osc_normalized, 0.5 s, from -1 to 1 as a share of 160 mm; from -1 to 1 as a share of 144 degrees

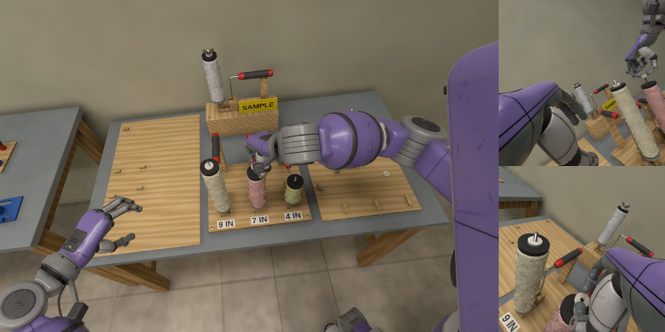R 538 15 292, 4 17 -98, 100 -9 2, 7, tips 18 30 108, 18 61 108, 7 44 65, -10 42 58. L 550 335 312, 27 -53 -81, -58 58 -57, 51, tips 15 -14 124, 24 -80 125, 6 -79 125, -10 -40 66. Base. Camera 212 189 861, 49 -24 -84, -51 -86 -6

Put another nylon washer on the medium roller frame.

[0.011, -0.007, -0.024, 0.033, 0.008, 0.000, 1.00, 0.000, 0.000, 0.000, 0.000, 0.000, 0.000, 0.000, 0.000, 0.000, 0.000, 0.000, 0.000, 0.000, 0.000, 0.000, 0.000, 0.000, 0.000, -0.06, 0.000, 0.000, 0.000, 0.000, 0.000, 0.000, 0.000, 0.000, 0.000, 0.000, 0.000, 0.000, 0.000, 0.000, 0.000]
